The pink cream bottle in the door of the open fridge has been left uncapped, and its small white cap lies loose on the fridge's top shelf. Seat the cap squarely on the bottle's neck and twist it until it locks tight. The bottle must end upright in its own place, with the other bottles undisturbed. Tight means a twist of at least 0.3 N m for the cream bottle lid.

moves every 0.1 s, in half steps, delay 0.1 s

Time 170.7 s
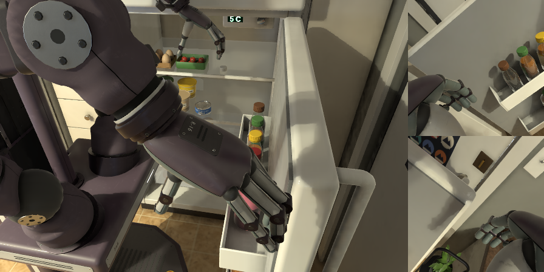C535 R501571312500600500598500480114t515476637i521609641m504609641r487610636l472611618e385536327 L493590493500600500402500520114t515524637i521391641m504391640r487390636l472389618e385537466

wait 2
Li501500500r500512501l500503502
Li502500500m501500500r501549491l498528508
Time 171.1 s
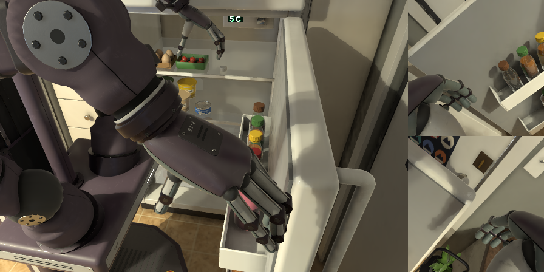C535 R501571312500600500598500480114t515476637i521609641m504609641r487610636l472611618e385536327 L493590493500600500402500520114t515524637i521391641m504391640r487390636l472389618e385537466

Li502500500m502500500r502570464l501567494
Lr503558438l505574459
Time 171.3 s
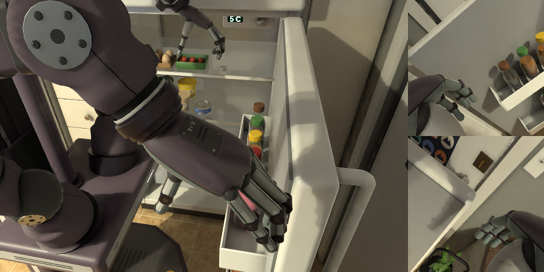C535 R501571312500600500598500480114t515476637i521609641m504609641r487610636l472611618e385536327 L493590493500600500402500520114t515525637i523391641m505391641r488427632l471409625e385537466

Li501500500r502527453l506543439
Lr502505478l504510455
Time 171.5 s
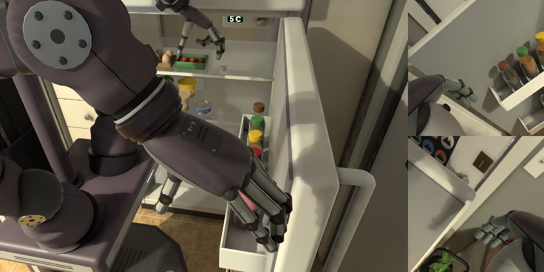C535 R501571312500600500598500480114t515476637i521609641m504609641r487610636l472611618e385536327 L493590493500600500402500520114t515525637i523391641m506391641r490467586l475468594e385537466

Lr501501492l501497483
Lr500499494l501499495
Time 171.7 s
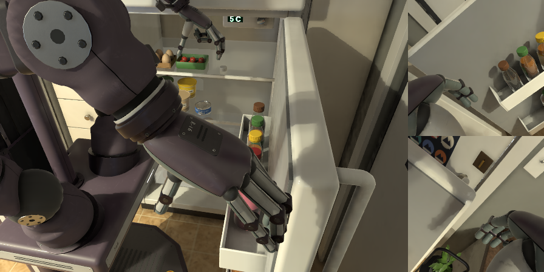C535 R501571312500600500598500480114t515476637i521609641m504609641r487610636l472611618e385536327 L493590493500600500402500520114t515525637i524391641m506391641r491469576l477469565e385537466

Lr500499495
Ri501500500r500488501l500497502
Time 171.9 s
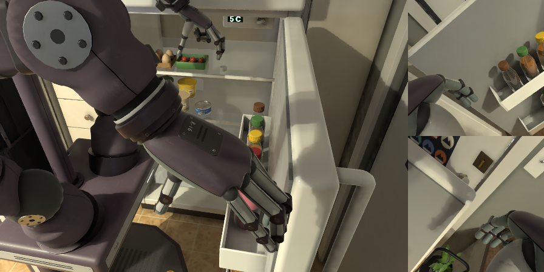C535 R501571312500600500598500480114t515476637i521609641m504609641r487610636l472611618e385536327 L493590493500600500402500520114t515525637i524391641m506391641r491468571l477468563e385537466

Ri502500500m501500500r501451491l498472508
Ri502500500m502500500r502430464l501433494
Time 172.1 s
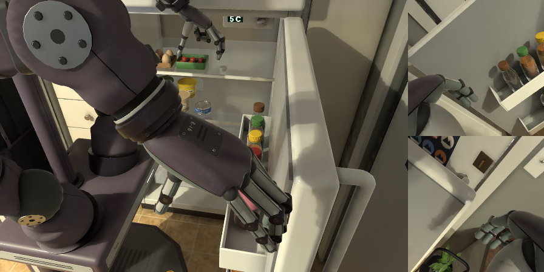C535 R501571312500600500598500480114t515476637i522609641m504609641r488601637l472608620e385536327 L493590493500600500402500520114t515525637i524391641m506391641r491468570l478469562e385537466

Rm502500500r504442438l505426459
Ri501500500r502473452l506458441
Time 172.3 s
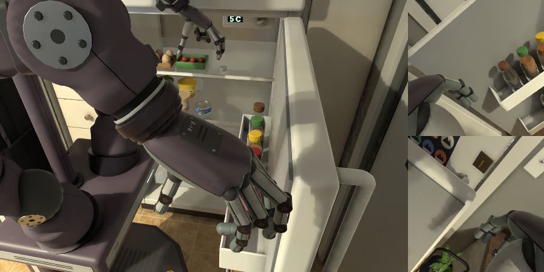C535 R501571312500600500598500480114t515475637i523609641m505609641r489545611l472556620e385536327 L494590493500600500402500520114t515525637i524391641m506391641r491468570l478469562e385537466

Rr502495478l504490457
Rr501500492l502501484
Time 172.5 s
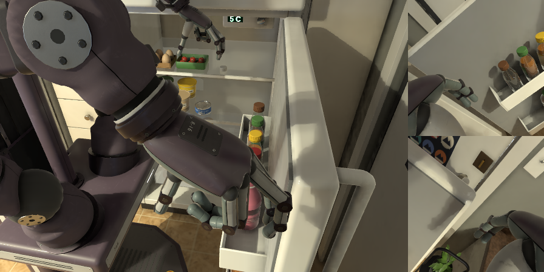C535 R501571312500600500598500480114t515475637i524609641m506609641r491531577l476530573e385536327 L493590493500600500402500520114t515525637i524391641m506391641r491468570l478469562e385537466

Rr500501494l501501494
R500498500 L500498500
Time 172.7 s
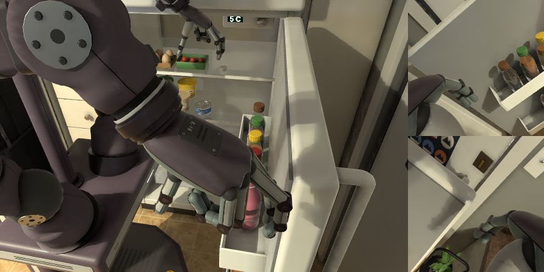C535 R501571312500600500598500480114t515475637i524609641m506609641r492532573l478531566e385536327 L494590493500600500402500520114t515525637i524391641m506391641r491468570l478469562e385537466

hold
Rl500500499e502508501 Le500508500
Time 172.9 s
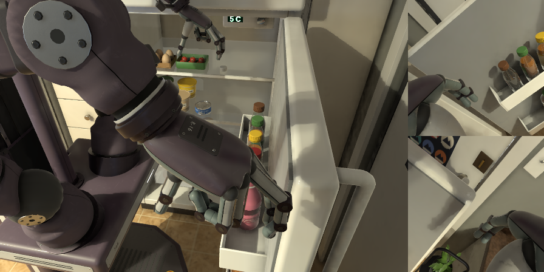C535 R501571312500600500598500480114t515475637i524609641m506609641r491532570l478532563e385536327 L494590493500600500402500520114t515525637i524391641m506391641r491468570l478469562e385537466

Re504514501 Le500516500
Re506520500 Le502522501
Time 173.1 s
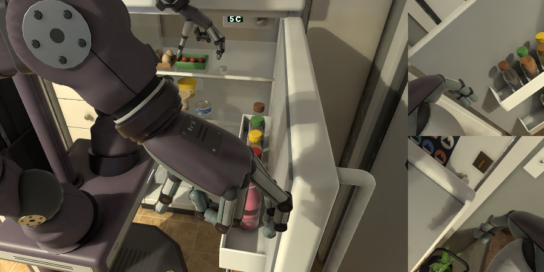C535 R501571312500600500598500480114t515475637i524609641m506609641r491532570l478532563e385536327 L494590493500600500402500520114t515525637i524391641m506391641r491468570l478469562e385537466

Re506524500 Le502524501
Re508526501 Le502528501
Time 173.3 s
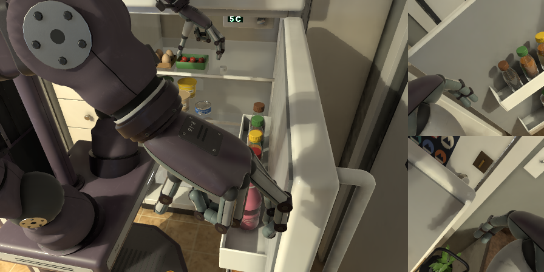C535 R501571312500600500598500480114t515475637i524609641m506609641r491532570l478532563e386538327 L493590493500600500402500520114t515525637i524391641m506391641r491468570l478469562e385539466

Re510530501 Le504532501
Re512534502 Le504536501
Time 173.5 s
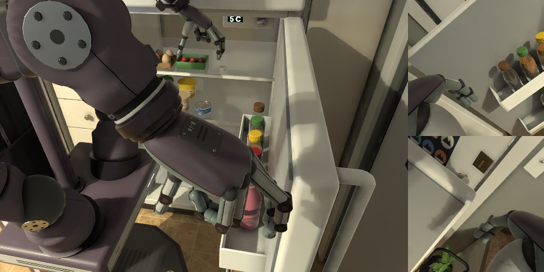C535 R501571312500600500598500480114t515475637i524609641m506609641r491532570l478532563e386540327 L493590493500600500402500520114t515525637i524391641m506391641r491468570l478469562e385541466

Re514538503 Le506540502
Re516540503 Le506542502
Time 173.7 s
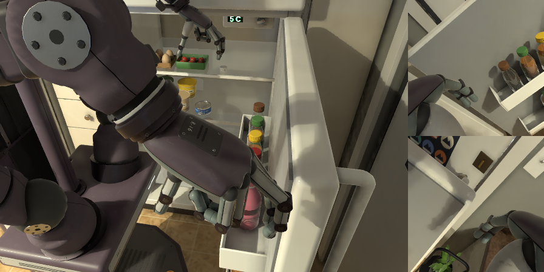C535 R501571312500600500598500480114t515475637i524609641m506609641r491532570l478532563e387543327 L494590493500600500402500520114t515525637i524391641m506391641r491468570l478469562e385544466

Re518542504 Le508544503
R500496500e520544503 Le509546503
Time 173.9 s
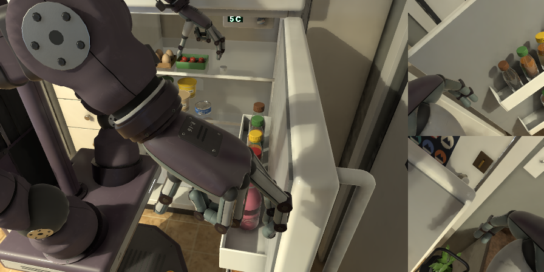C535 R501571312500600500598500480114t515475637i524609641m506609641r491532570l478532563e388546327 L494590493500600500402500520114t515525637i524391641m506391641r491468570l478469562e385548467

Re522546503 Le509548503
Re524546504 L499498502e511548506
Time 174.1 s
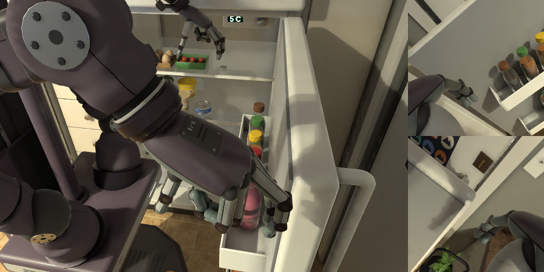C535 R501571312500600500598500480114t515475637i524609641m506609641r491532570l478532563e390550327 L494590493500600500402500520114t515525637i524391641m506391641r491468570l478469562e386552467

Re523546506 Le513546506
Re525544506 Le513546506
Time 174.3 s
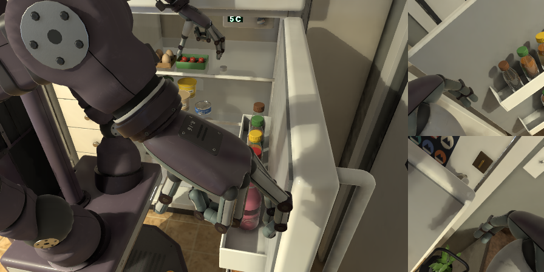C535 R501571312500600500598500480114t515475637i524609641m506609641r491532570l478532563e392554328 L493590493500600500402500520114t515525637i524391641m506391641r491468570l478469562e387556467

Re527544507 Le513546504
Re529544508 Le515546505
